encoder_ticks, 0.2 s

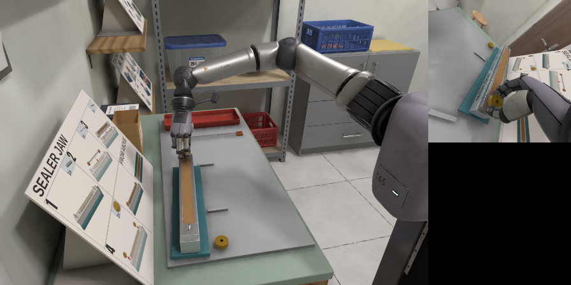R joints 126 66 41 79 143 68 102, 492 -317 90, -1 -2 -100, 30 95 -2, 21, tips 14 23 104, 20 57 105, 5 58 105, -8 34 53. Torso joints 707. Base. Camera 525 413 544, -13 -85 -51, -99 16 -1
3486,2802,2515,2949,3669,2818,3207,21,14,23,104,20,57,105,5,58,105,-8,34,53,707,0,0,2048

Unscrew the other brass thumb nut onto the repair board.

3339,2640,2586,2715,3734,3109,2780,6,14,42,98,19,45,102,4,44,101,-8,34,52,707,0,0,2048
